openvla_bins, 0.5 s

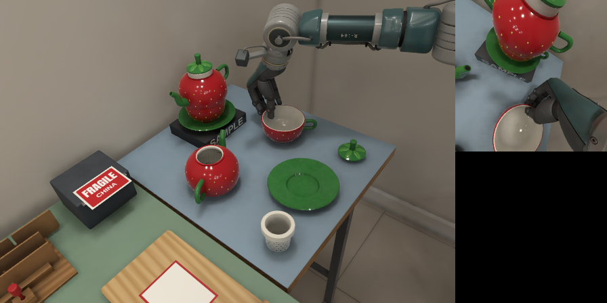R 100 -93 861, 30 87 40, -53 -20 82, 0, tips 15 41 124, 22 54 126, 4 54 125, -13 49 122, -27 50 110. Base. Camera 556, -9 -74 -66

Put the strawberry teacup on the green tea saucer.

142 141 78 134 178 172 0 128 128 128 128 128 128 128 128 128 129 126 128 128 128 128 128 128 128
